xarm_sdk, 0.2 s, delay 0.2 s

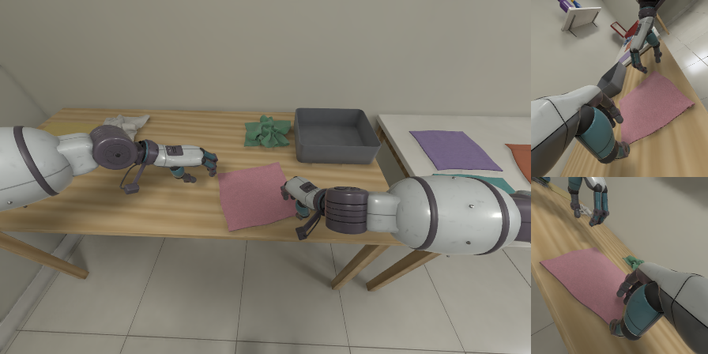R 567 -93 849, 19 2 -98, 89 42 18, 47, tips 21 27 153, 30 99 155, 6 89 154. L 650 210 907, 29 -9 -95, -37 91 -20, 42, tips 21 -27 153, 30 -89 155, 6 -90 154. Base. Head 0 49. Camera 212 0 1396, 66 0 -75, 0 -100 0
right.set_servo_cartesian([567.5, -93.4, 849.0, 169.6, 3.8, 114.5])
right.set_gripper_position(335)
right.move_thumb(20.9, 26.7, 153.1)
right.move_index(29.8, 98.6, 154.9)
right.move_middle(5.9, 89.5, 154.3)
left.set_servo_cartesian([650.0, 210.1, 907.0, -168.1, 13.0, -155.0])
left.set_gripper_position(302)
left.move_thumb(21.3, -26.6, 153.3)
left.move_index(29.5, -88.9, 154.7)
left.move_middle(5.9, -89.6, 154.5)
base.move(0.0, 0.0, 0.0)
head.move(-0.1, 48.7)

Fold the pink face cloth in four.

right.set_servo_cartesian([586.5, -90.5, 866.2, 170.5, 3.5, 114.6])
right.set_gripper_position(295)
right.move_thumb(21.9, 26.7, 153.2)
right.move_index(29.8, 91.8, 154.8)
right.move_middle(5.9, 88.5, 154.3)
left.set_servo_cartesian([671.1, 204.3, 903.9, -170.1, 8.5, -143.8])
left.move_thumb(21.5, -26.5, 153.3)
left.move_index(29.5, -89.0, 154.6)
left.move_middle(5.9, -89.6, 154.4)
base.move(0.0, 0.1, 0.0)
